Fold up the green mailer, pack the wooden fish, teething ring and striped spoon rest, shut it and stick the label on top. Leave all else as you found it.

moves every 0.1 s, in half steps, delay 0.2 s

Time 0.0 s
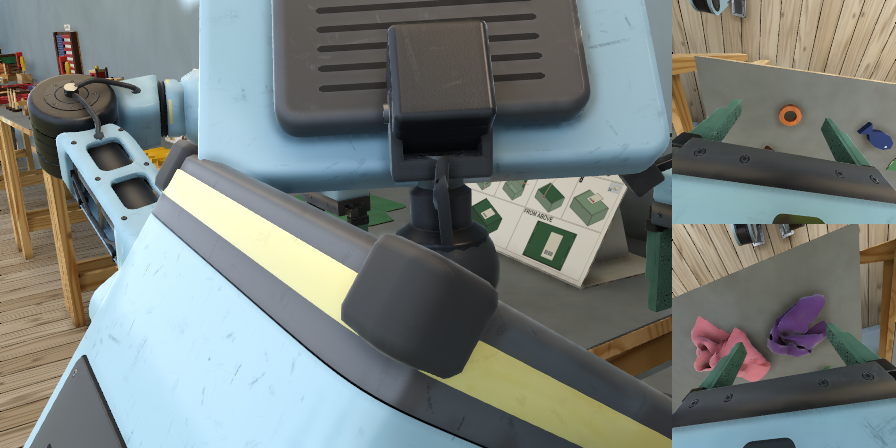C516 R579577397500600499454501589110e602538326 L498592496500600500455500589110e426535469

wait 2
L502502499499498498500
L502504496496498498500e496512505
L504508495495496496500e494522509
L505512494494494495500e492530513
L508514490491494494500e491536516
L513516487487492492500e494542519
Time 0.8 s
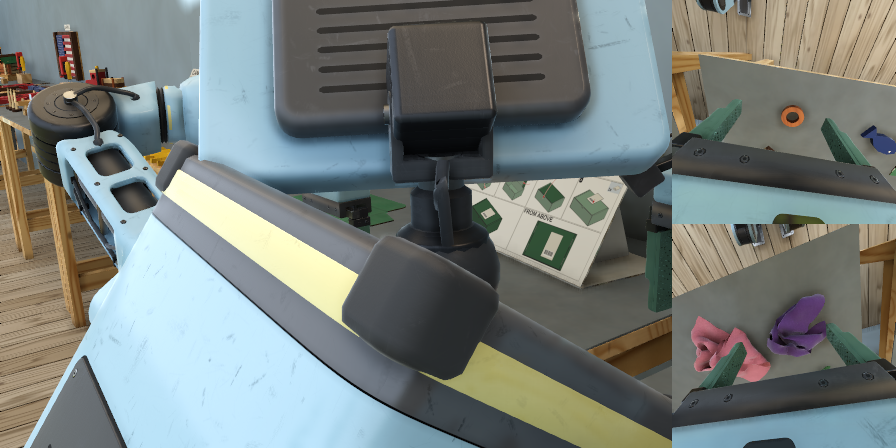C516 R579577397500600499454501589110e602538326 L499593495502600497452503588110e426538470

L519518485486492490500e496550522
L524518481486494490500e500554524
L527518476484494491500e506556527
L534516472483494492500e514560531
L540514470484496494500e524562535
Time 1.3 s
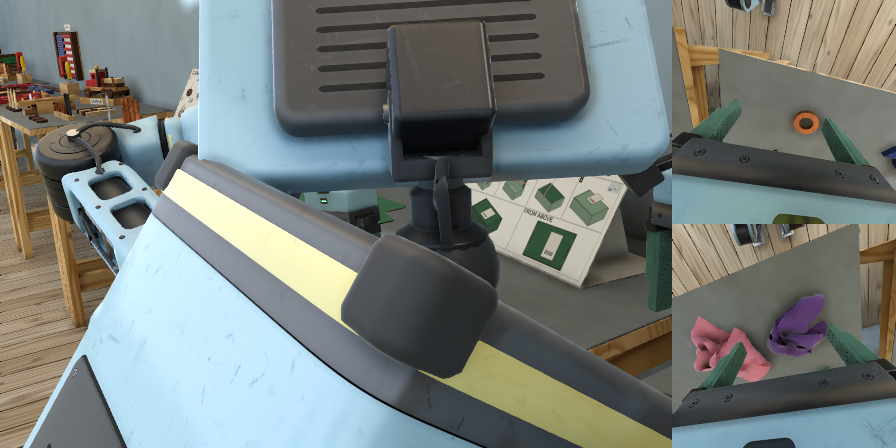C516 R579577397500600499454501589110e602538326 L503598491511598486448518583110e424550476

L545512467484498494500e531560535
L552506462485500496500e542556537
L554500458488504496500e552548537
L556494454489506498500e560540534
L556488452491506501500e567536534
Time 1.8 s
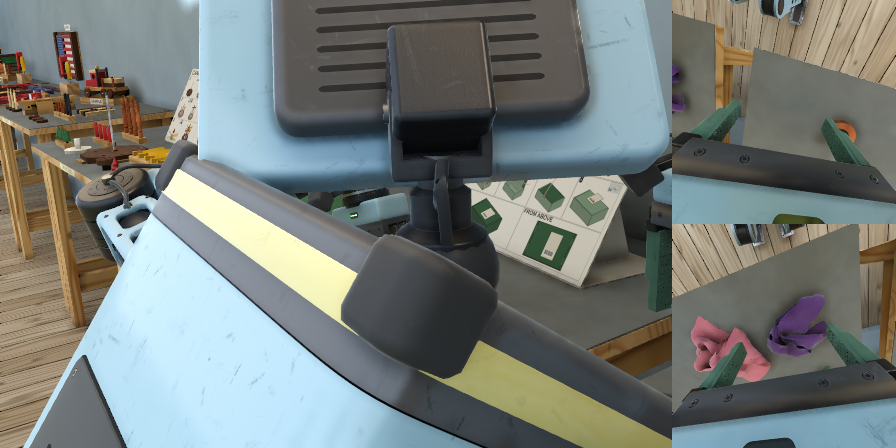C516 R579577397500600499454501589110e602538326 L515601482517594471447533578110e432566485

Re500502500 L555484450495506503500e575524531
L553480449499508503500e577510527
L552472445503510505500e586500526
L546470447506510505500e584488520
L539470451509508506500e577478513
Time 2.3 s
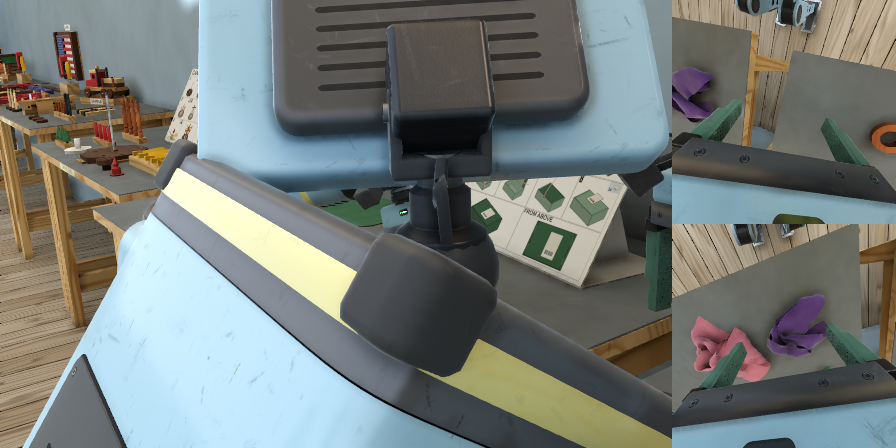C516 R579576397500600499454501589110e602538326 L530597468513593466452536580110e450574494

Re498498501 L534468455513506505500e573470508
Re500502500 L529470458516504506500e570464503
L523470460516504506500e564462497
L519470465518504505500e556454493
L516472470518502505500e548456492
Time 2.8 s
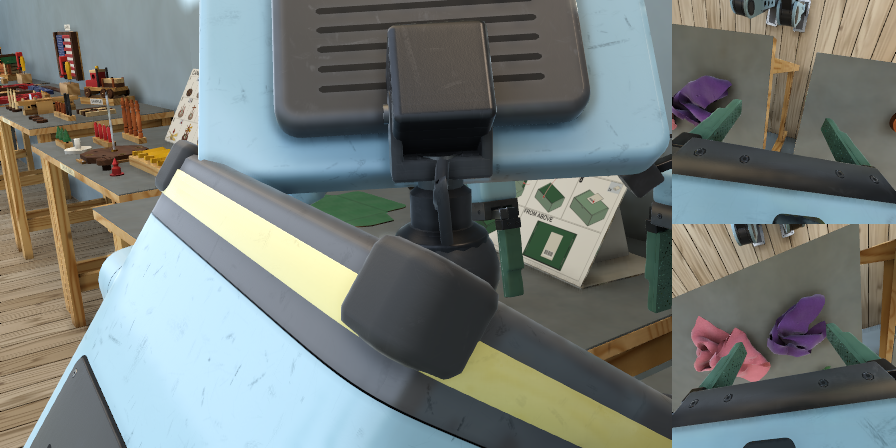C516 R579577397500600499454501589110e602538326 L540588456505597476455524586110e472567497

L512474472518500505500e544458489
L510478476517500503500e535460488
L508482480516500501500e528464488
L505484487513498501500e519470489
L503488491510498500500
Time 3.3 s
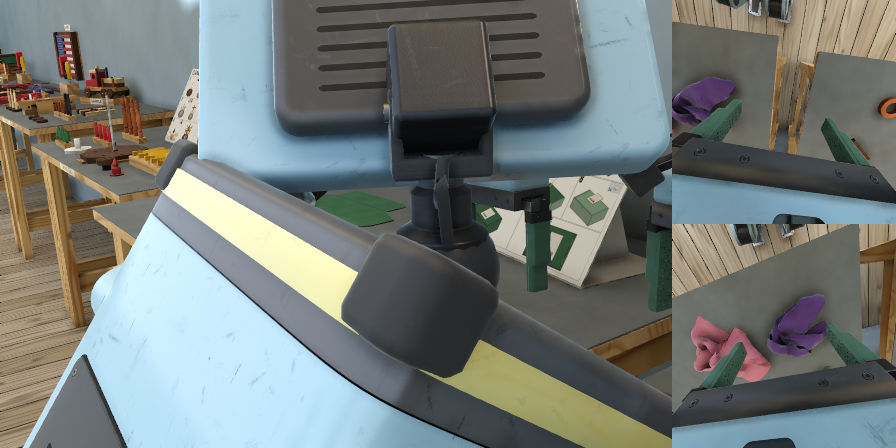C516 R579577397500600499454501589110e602538326 L544582448501600492456507589110e485555494

L503492493507500500500
L502496496506500501500
L501498497
hold
hold
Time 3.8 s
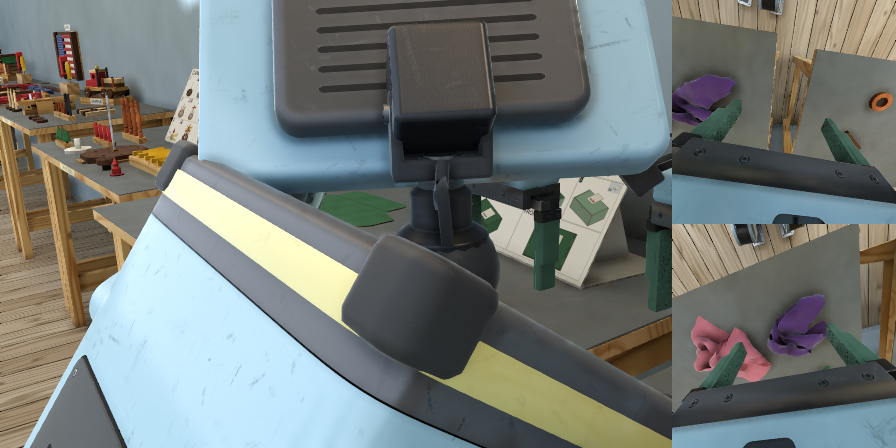C516 R579577397500600499454501589110e602538326 L544579446500600500455500589110e489550492

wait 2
B500502500
B500503500
B500505500
B500506500
B500507501
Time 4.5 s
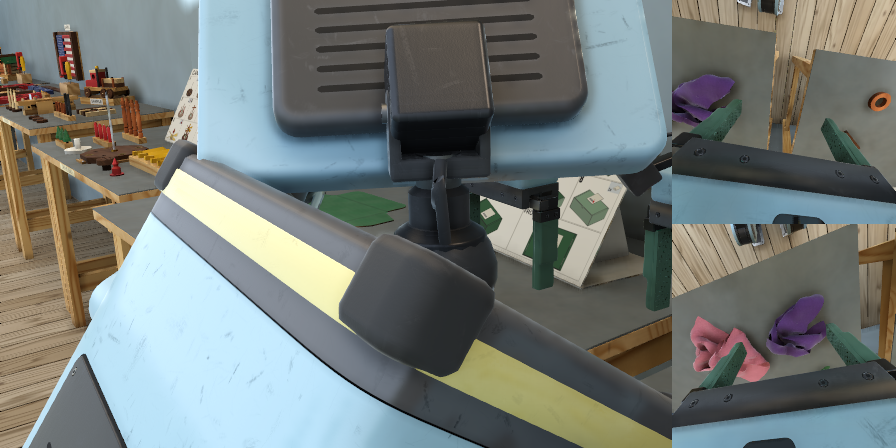C516 R579577398500600499454501589110e602538326 L544579447500600500455500589110e489550492

B499508501
B499509500
B500511500
B500512501
B500513501
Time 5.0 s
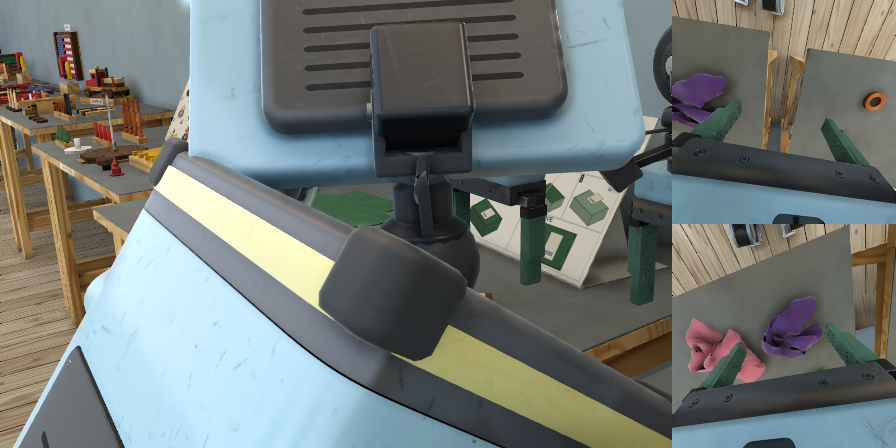C516 R576577401500600499454501589110e600538330 L542579450500600500455500589110e487550496

B499515501
B499516501
B499517501
B500518501
B500520501
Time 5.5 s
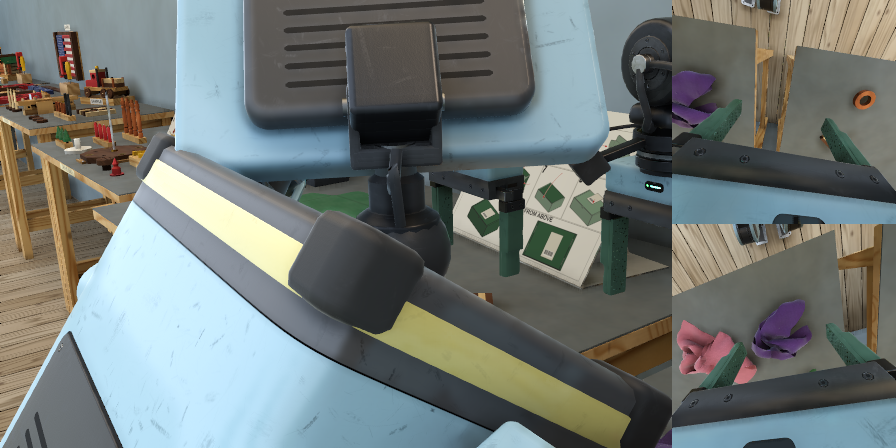C516 R572577409500600499454501589110e596538337 L537579458500600500454500589110e483550502

B499521501
B499522501
B499522501
B499523501
B499525501
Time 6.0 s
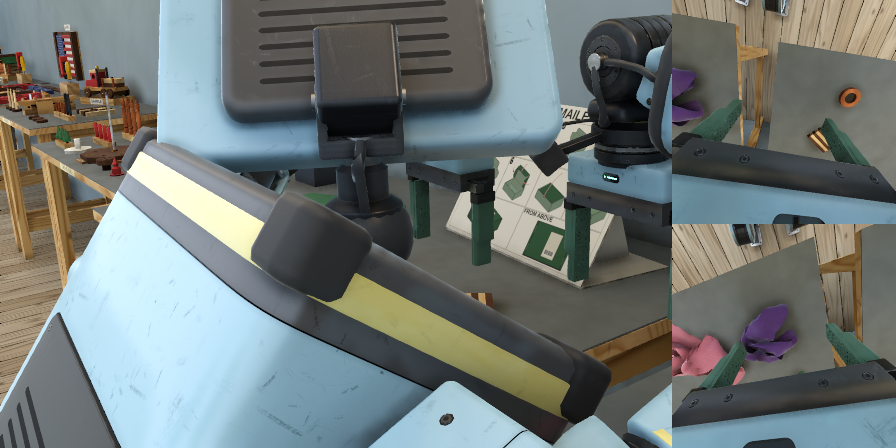C516 R566577419500600499453501589110e591538347 L531579468500600500454500589110e477550512

B499526501
B499527502
B499528502
B499529501
B499530501
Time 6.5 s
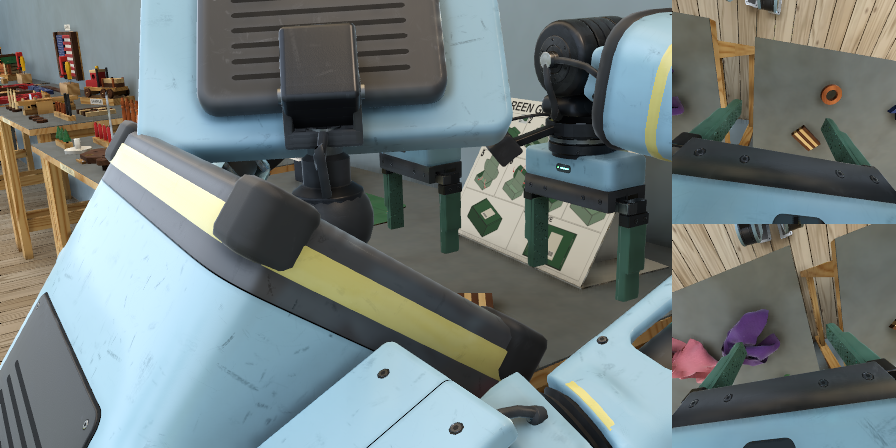C516 R559577432500600499453501588110e584538360 L524579480500600500454500589110e470550524

B499531502
B499532502
B499533502
B499533502
B499534502
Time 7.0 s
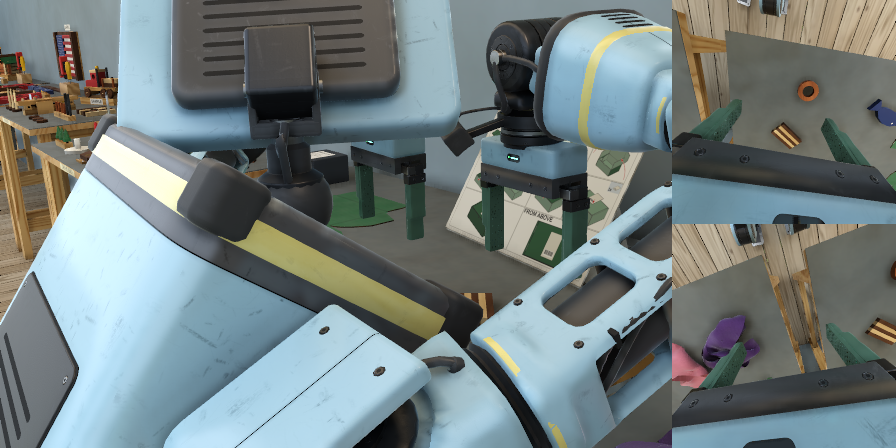C516 R551577447500600499453501588110e576538375 L515579495500600500453500588110e460550538

B499535501
B499535501
B499536502
B498537502
B498537502
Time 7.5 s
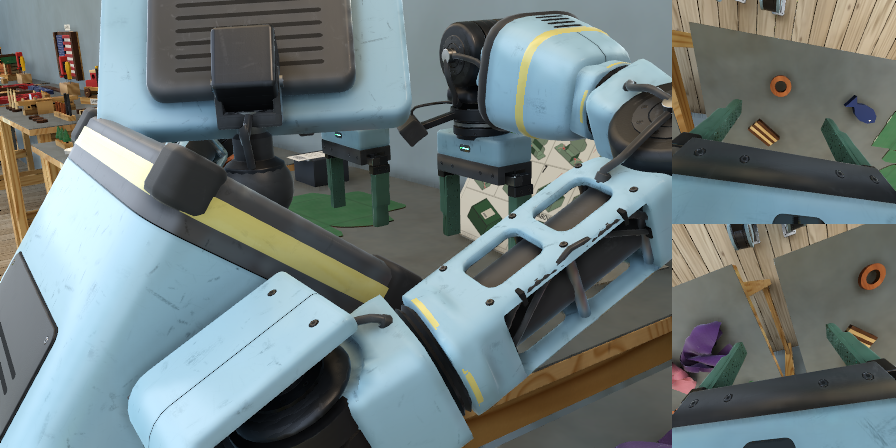C516 R541577464500600499452501588110e567538392 L505579512500600500453500588110e450550555

B499538502
B499538502
B499539502
B498539502
B498540502
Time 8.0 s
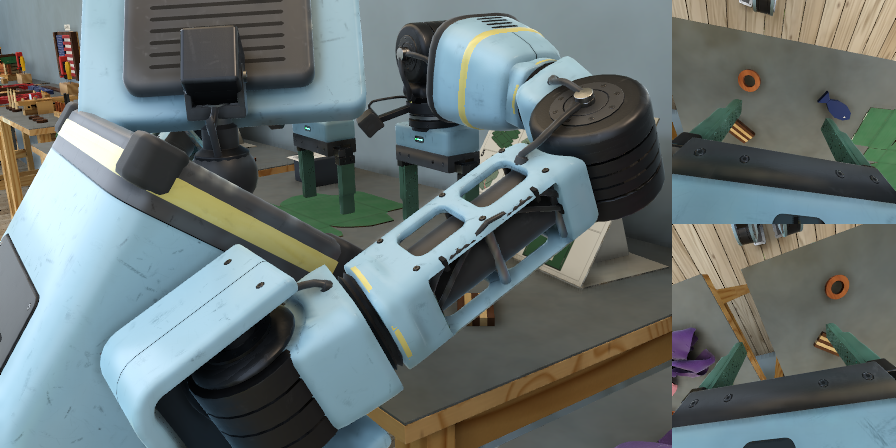C516 R530577482500600499451501587110e556538410 L494579530500600500452500588110e439550572

B498540502
B499540502
B499541502
B499541502
B498541503
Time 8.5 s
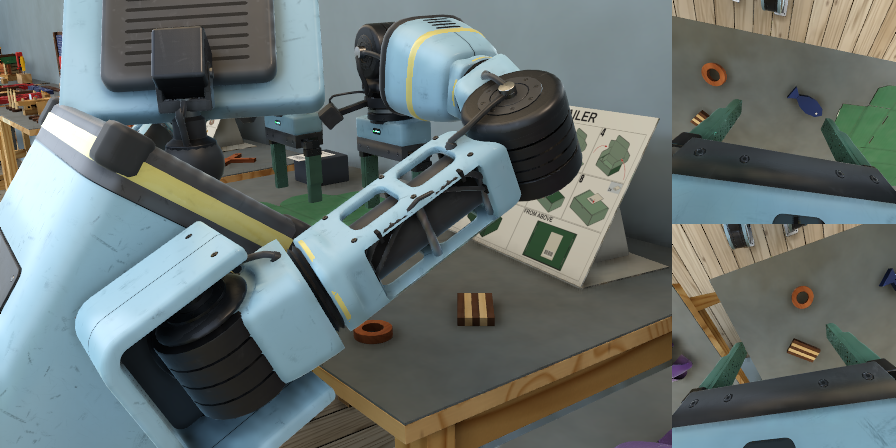C516 R518577502500600499451501587110e545538430 L482579549500600500451500587110e426550591

B498541503
B499541502
B499542502
B498541502
B498541502
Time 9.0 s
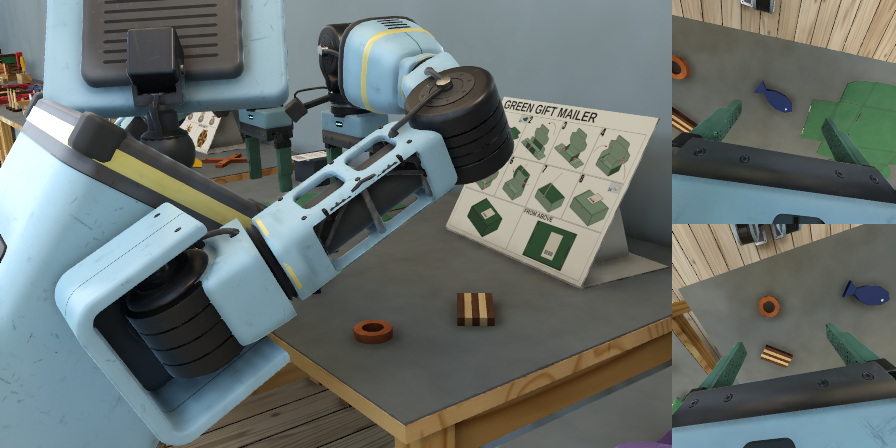C516 R506577522500600499450501587110e533538450 L469579569500600500450500587110e413550610

B499541502
B499541502
B499541502
B498541502
B498541502
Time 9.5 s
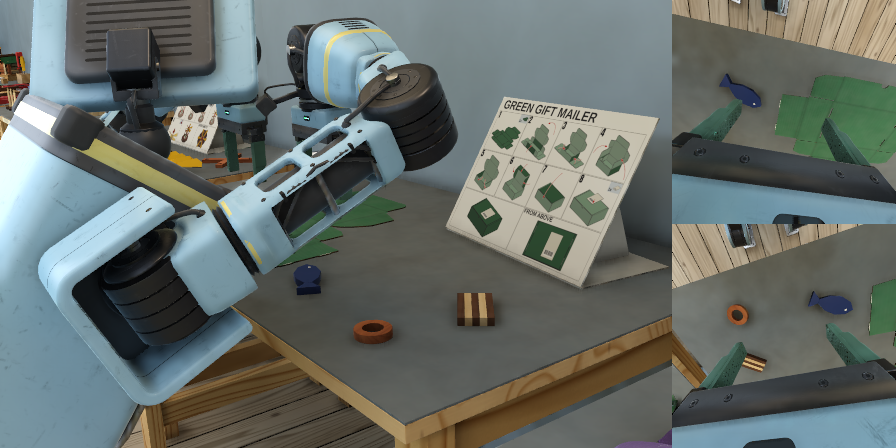C516 R493577542500600499449501586110e522538470 L456579589500600500450500586110e400550629

B498541502
B499540502
B499539502
B499539502
B498539502
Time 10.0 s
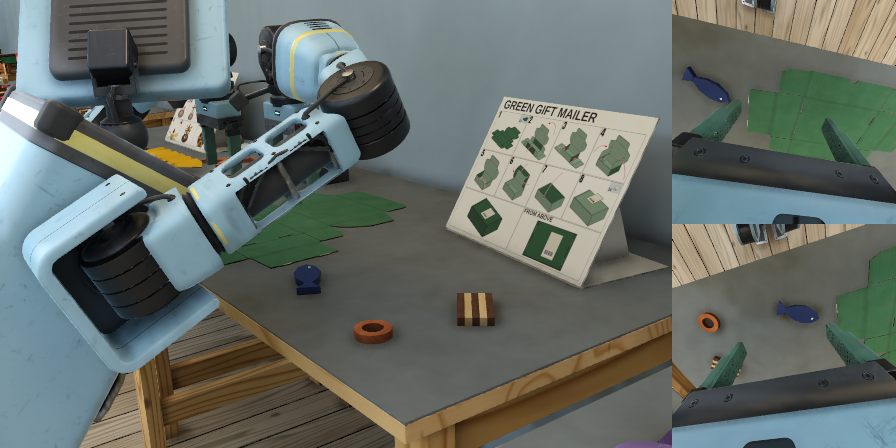C516 R481577561500600499449501586110e510538490 L443579608500600500449500586110e387550648

B498539502
B499538502
B499537502
B499537502
B499536502
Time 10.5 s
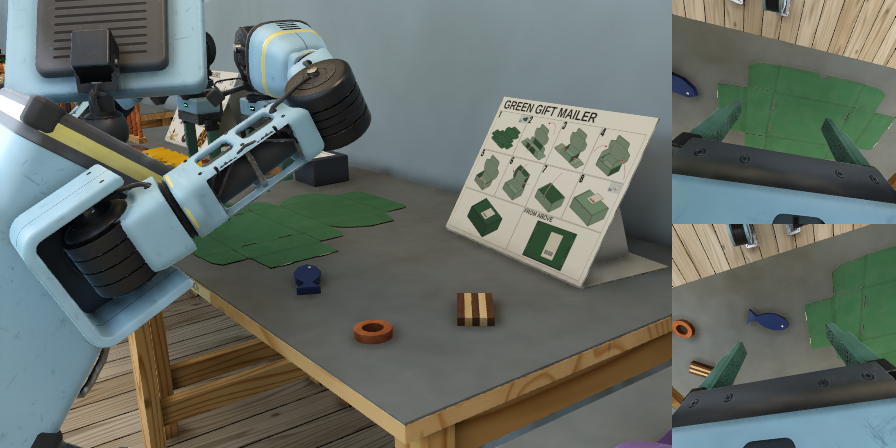C516 R469577580500600499448501585110e498538509 L431579626500600500448500586110e374550666

B499535502
B498535502
B498534502
B499533502
B499533502
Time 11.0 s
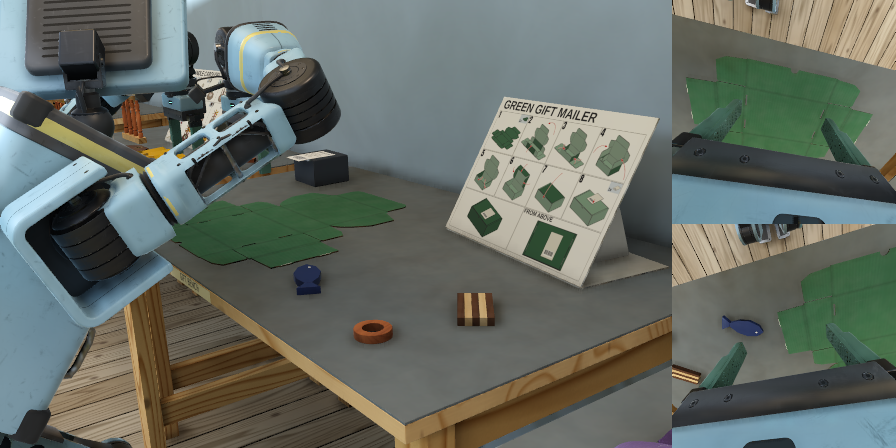C516 R458577596500600499447501585110e488538526 L420579643500600500448500585110e362550682

B499532501
B499531501
B499530502
B499529502
B499528501
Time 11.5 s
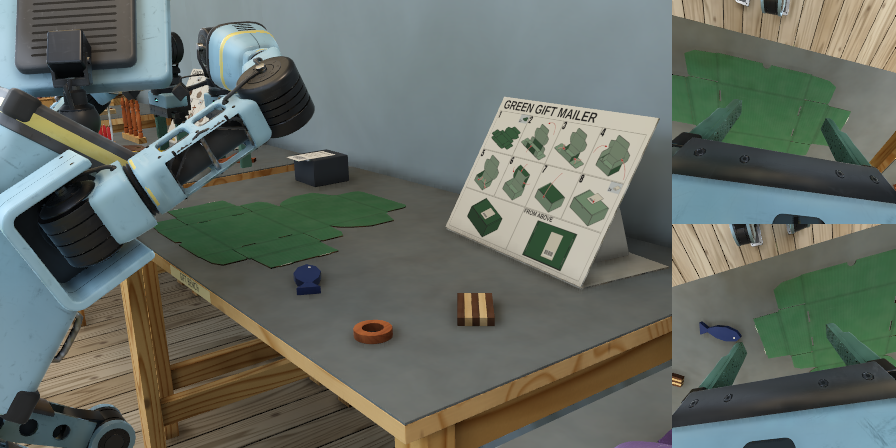C516 R448577612500600499447501585110e478538541 L409579657500600500447500585110e352550697

B499527501
B499526502
B499525502
B499523501
B499522501
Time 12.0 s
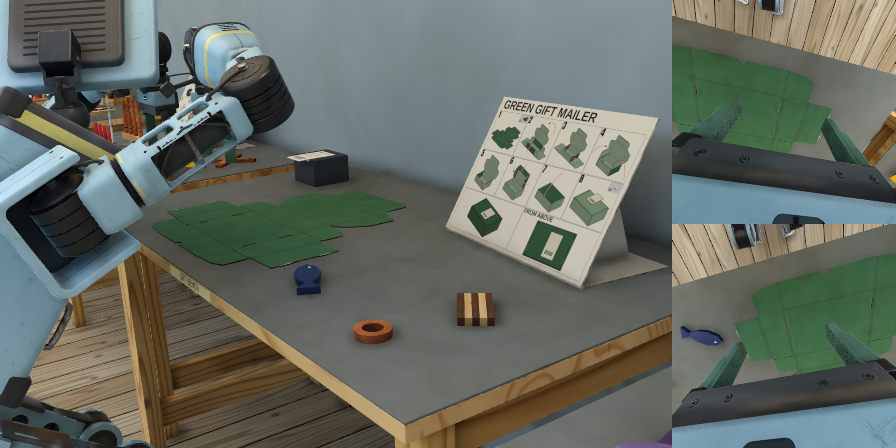C516 R439577625500600499446501584110e469538555 L400579670500600500447500585110e342550709

B499522501
B500521501
B500520501
B499518501
B499517501
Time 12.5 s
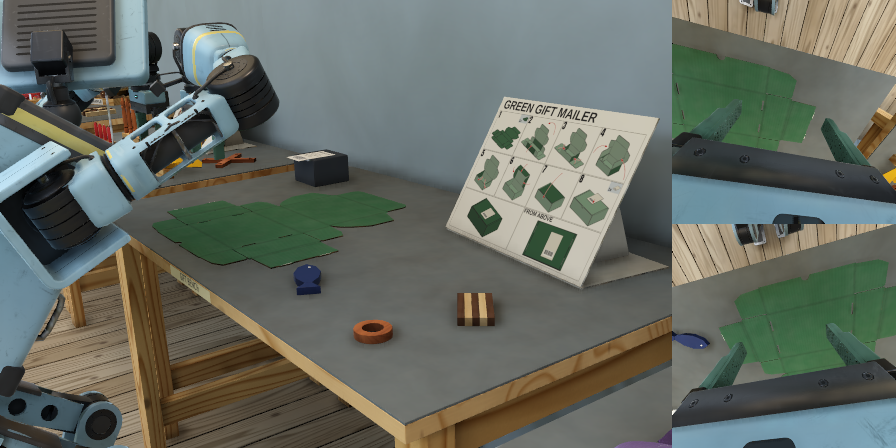C516 R432577635500600499446501584110e462538565 L393579680500600500446500584110e335550719

B500516501
B500514501
B499513500
B499512500
B500511501
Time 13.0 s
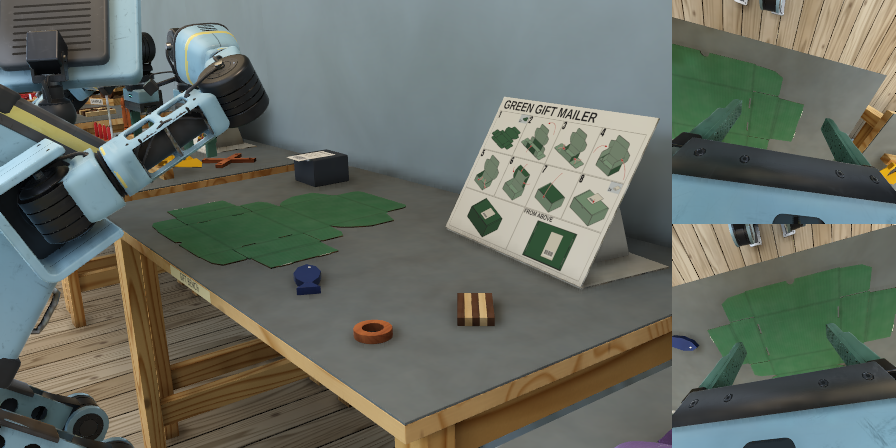C516 R427577643500600499446501584110e457538573 L388579688500600500446500584110e329550727

B500510501
B500508500
B500507500
B500506500
B499504500
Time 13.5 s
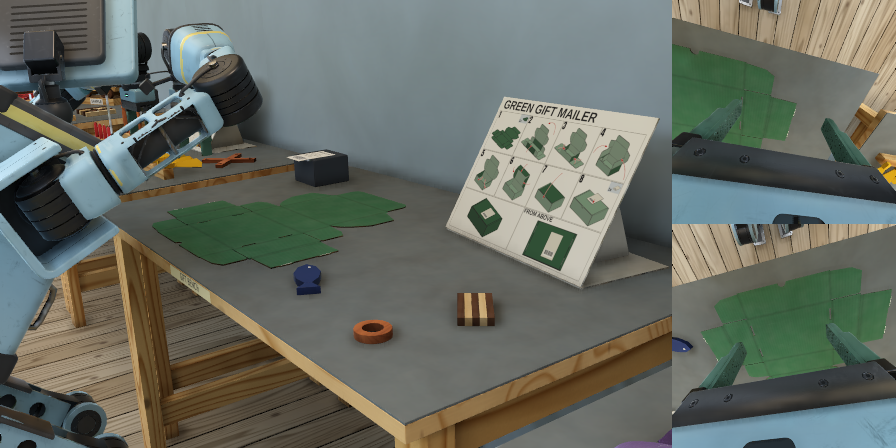C516 R424577647500600499445501584110e454538578 L384579692500600500446500584110e326550732

B499503500
hold
hold
hold
hold
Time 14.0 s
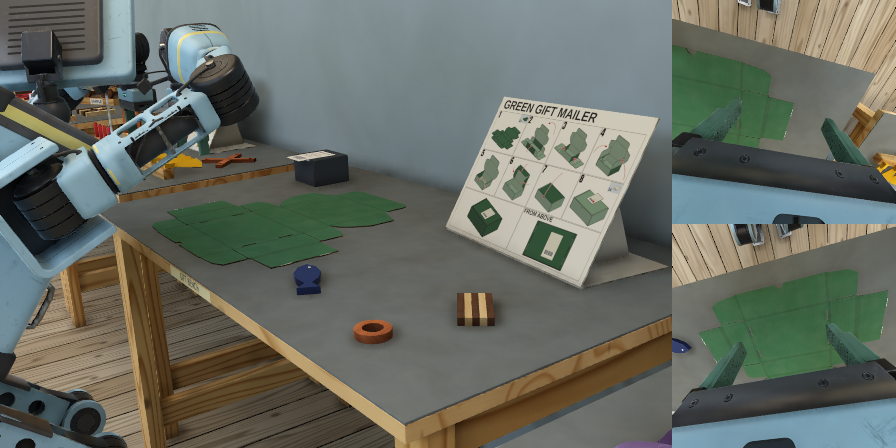C516 R423577648500600499445501584110e453538580 L383579693500600500446500584110e324550733

hold
R511504498500500500460 L514506500500500500460
R527512494500500500460 L533514499500500500460
R553522488500500500460 L560524495500500500460
R572530482500500500460 L583532494500500500470
R585534478500500500460 L598540494
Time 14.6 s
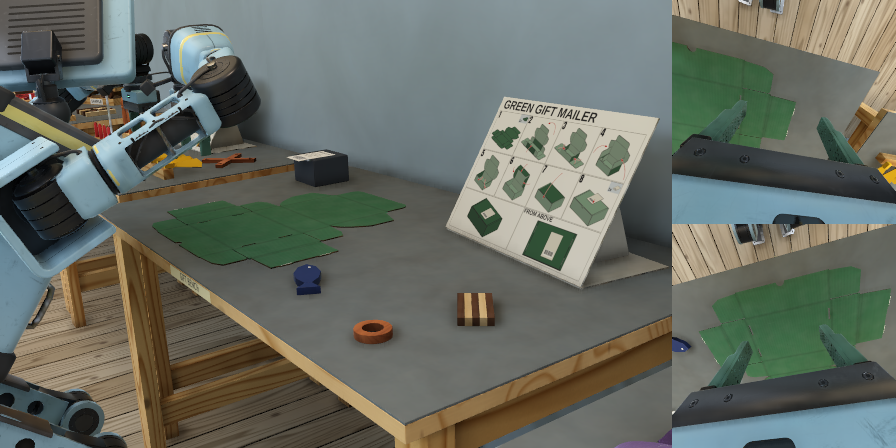C516 R425578648500600499445501584086e454539579 L386581693500600500446500584090e327550733

R592538478500500500460 L603542495499500498500
R593538477502502499460 L605542494e580510475
R592538478502502499472 L604542492e581510469
R593538477 L604542492e580514465
R593538477e515524468 L603544495499500498500e577516460
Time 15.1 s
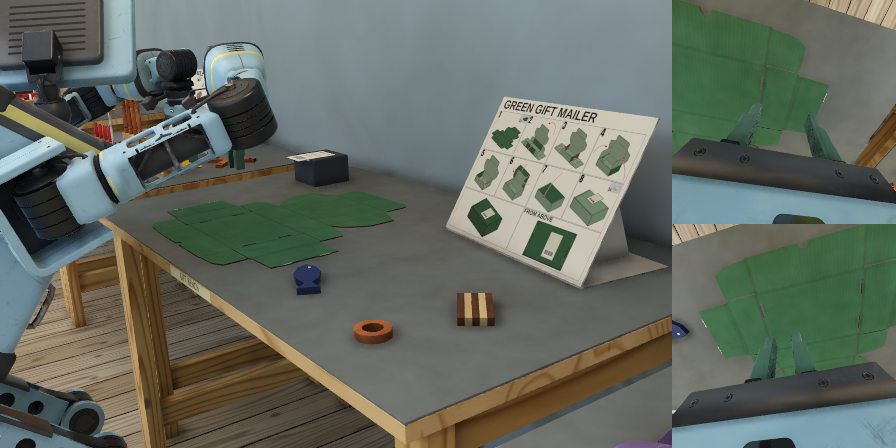C516 R448587642500600499446501584014e461548568 L412591692499600500446500584060e348553728

R591538477e512524475 L603544495
R592536478e510522479 L602542493499500498500
R593538477 L604542492
R593538477 L599546493500500500500
R591540477 L579560494
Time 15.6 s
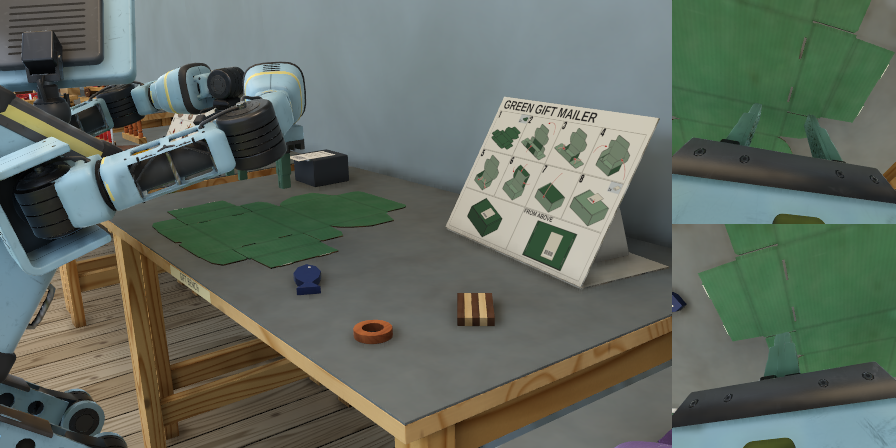C516 R473598635500600499446500584000e465555560 L440603691500600500446500584060e369557716

R585542478 L552572498
R560556485 L524564500
R534568493 L507544503
R513558498 L500520500499500498500
R504536499
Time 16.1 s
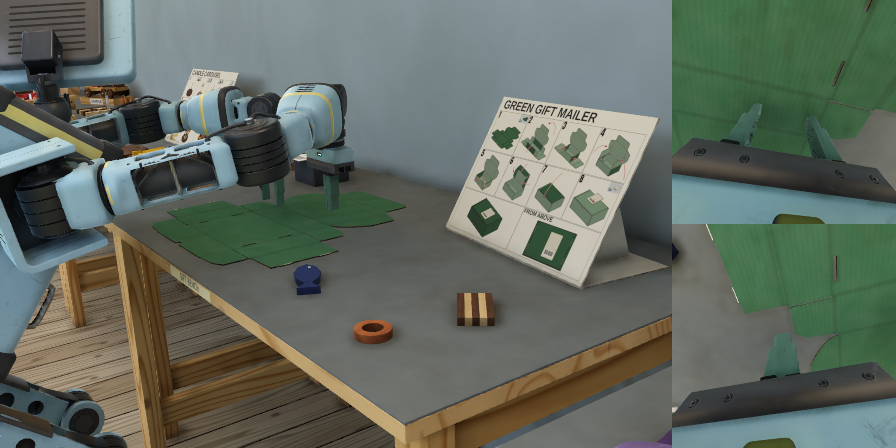C516 R495610629500600499446500584000e467563559 L457619690499600500446499584060e383567704

R500518500
hold
hold
hold
R497512502502502499500 L501504502
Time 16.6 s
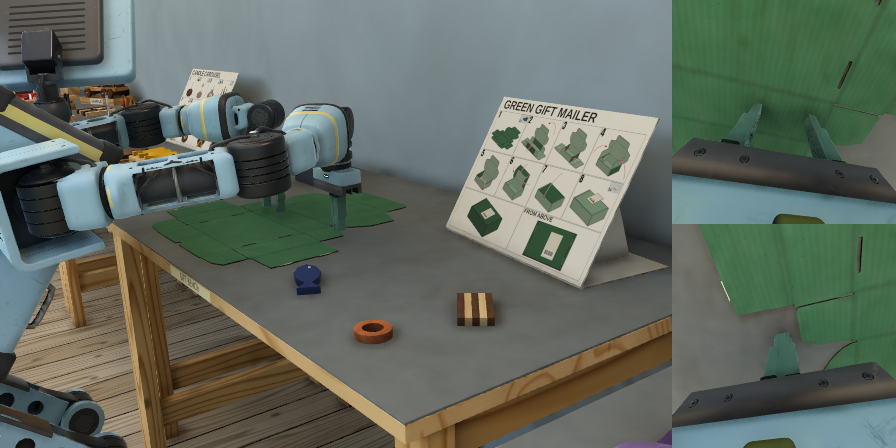C516 R497619629500600499446500584000e467567558 L457621690500600500446500584060e383568704

R495526506 L501510504
R493534507 L501514504
R491530508 L501516504
R489516512 L501518504
R489504515 L502516506e500502500
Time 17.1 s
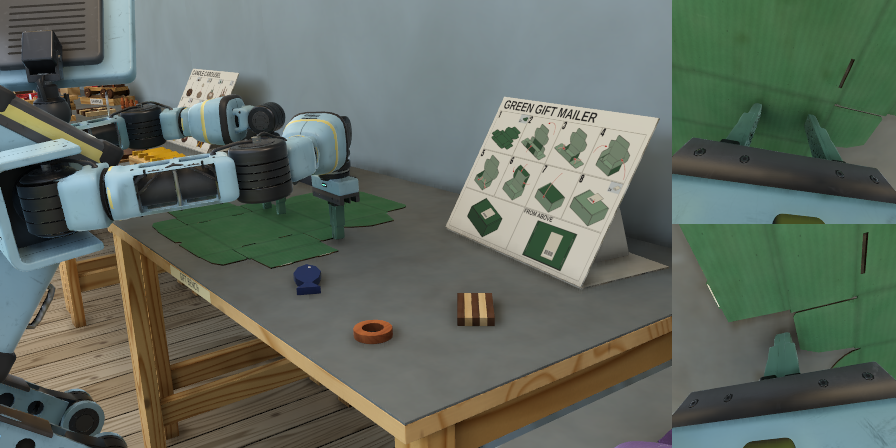C516 R496624630501600500447500585000e468569558 L458623691500600500446500584060e383569705

R489496515 L502514506
R494486509e498484504 L500518507
R495468511e497480502
R491456516e496476508
R485450525e494478516
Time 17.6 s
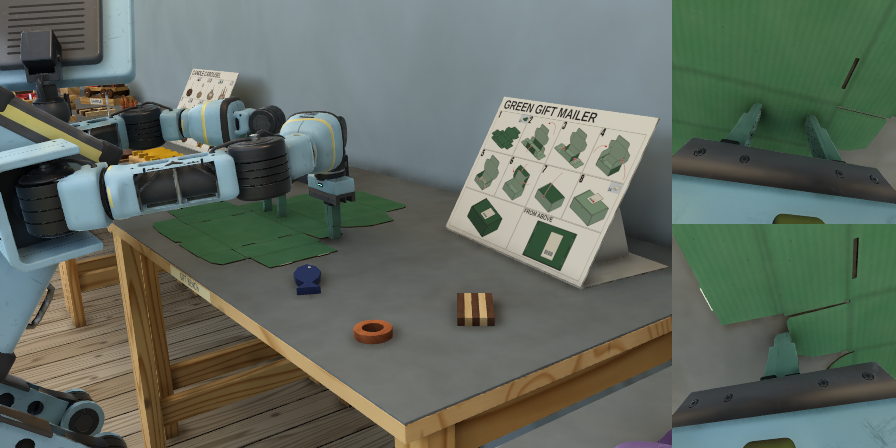C516 R494623632501600500447501585000e467569560 L458625691500600500446500584060e383569705

R479448536e491474526
R470456548
R465470555
R461498560
R466516557501500502500
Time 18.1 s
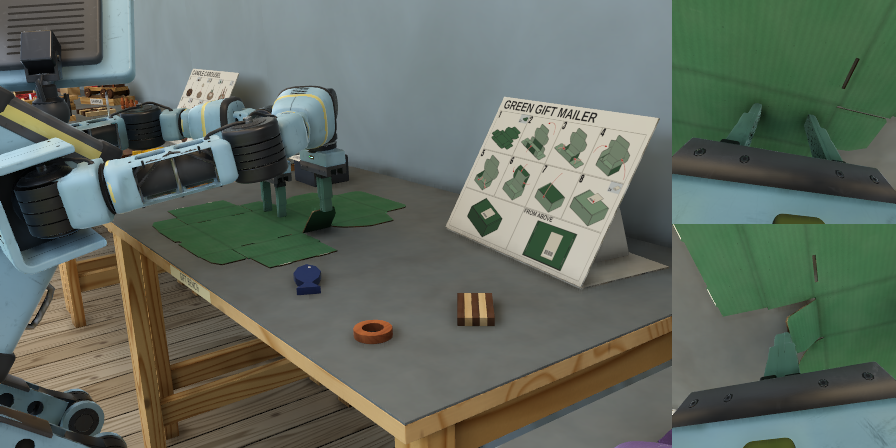C516 R488609641501600500447501585000e465562569 L458625692500600500446500584060e383569705

R467526554504500502500
R469530553505500504500
R472540548509500506500
R476548543512500506500
R485544527509500506500
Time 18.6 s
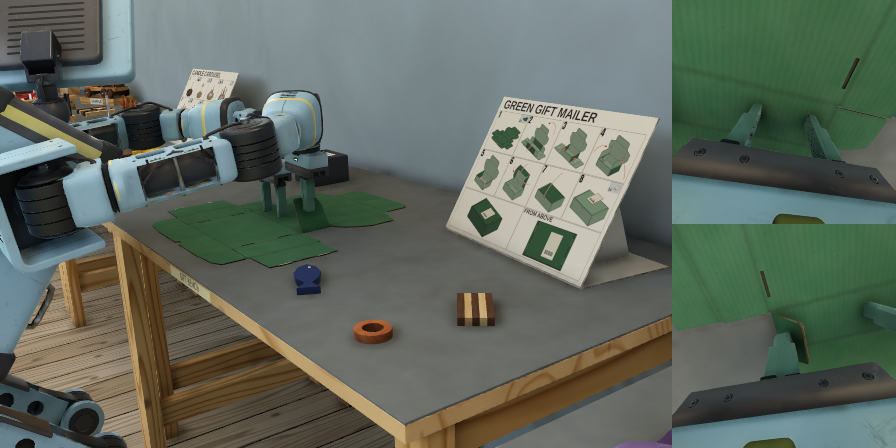C516 R480615654499600503447497584000e462564578 L458625692500600500446500584060e383569705

R491532516508500504500
R496506505504500499500
R496482498503500493500
R490452490502500489500
R485432481501500487540
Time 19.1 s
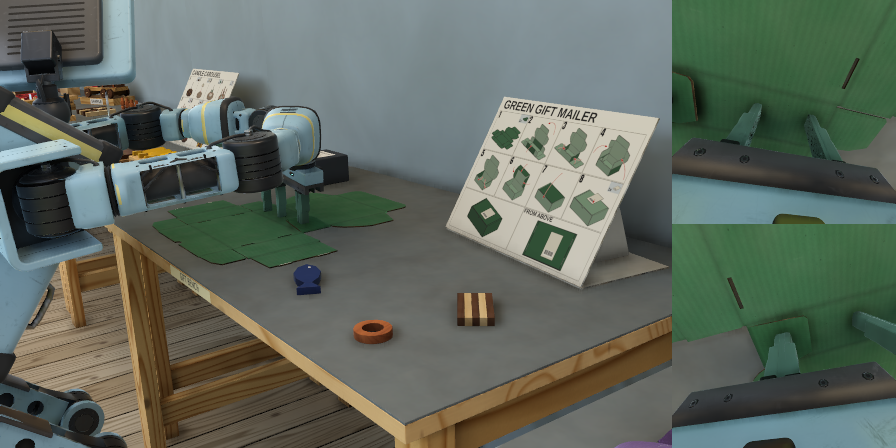C516 R476622659497599510447490584000e462570579 L458625692500600500446500584060e383569705

R476424468500500490540
R467430455502500492540 L499516503
R463458436503502486540e511462424 L501506504500500500500
R463492426504502478540e513478416 L496492508500500500460
R469528434504502478540e511500434 L487470523500500500460
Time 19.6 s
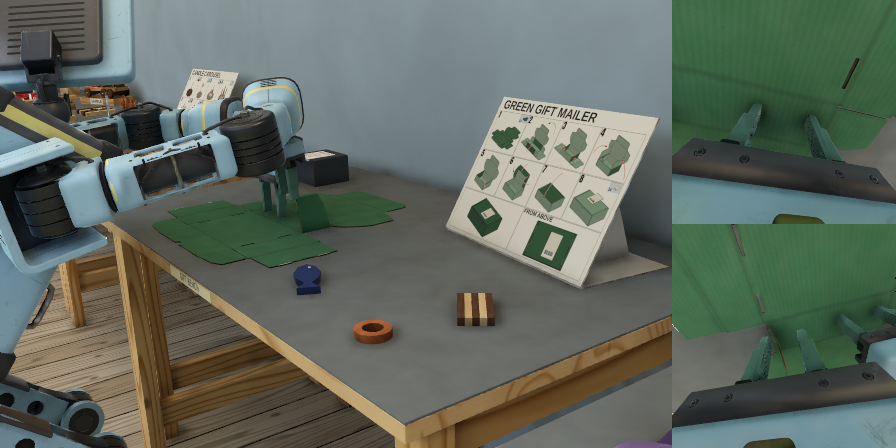C516 R470604650508599512446494584043e464560570 L458625692500600500446500584060e383569705

R479554451503502483535e510520454 L475454541499500498460
R490574475e507528475 L461468563499500498460
R497580492e507536495 L451490580
R501564502e504528502 L448498587
R500544500e502520503 L447498585
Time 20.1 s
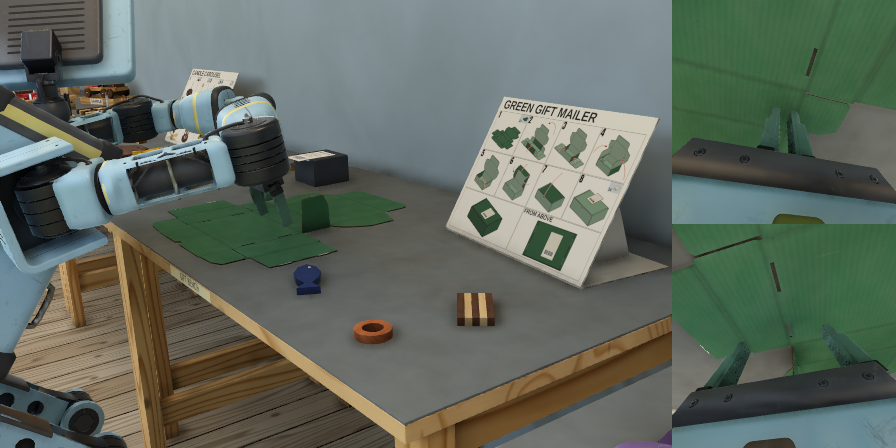C516 R464616637522596515447499585100e467561554 L451618703501600500446500584005e376566711

R500526500e501514502 L449494581
R499526498 L452504572
R500526500 L471512549
R500530500 L486520526
R500532500 L498516511501500502500
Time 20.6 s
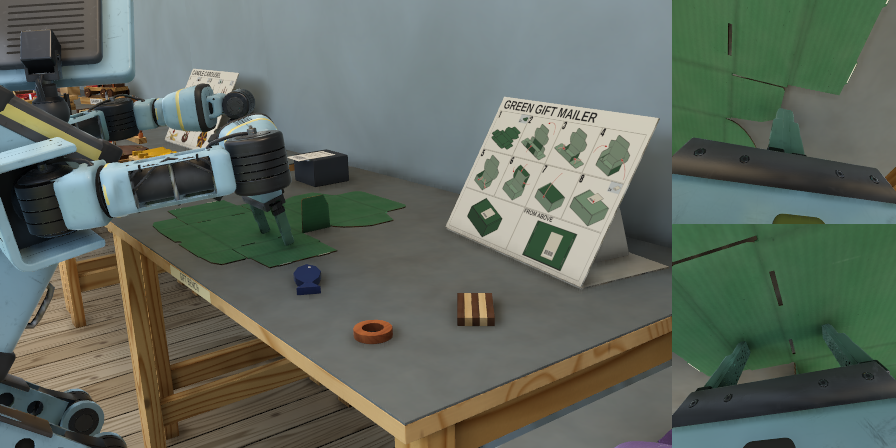C516 R464624637523596514447501585100e468565555 L437618724501600500446501584000e362566724

L501508504
hold
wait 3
L506502501
L507504503
hold
